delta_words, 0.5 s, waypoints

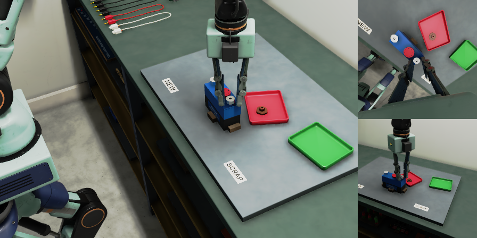R 69 644 784, 0 100 0, 99 0 -11, 26. Base. Camera 761, -5 67 74, 100 7 0

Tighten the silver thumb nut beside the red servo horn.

R right 7 away 4 ccw 64 B500500500
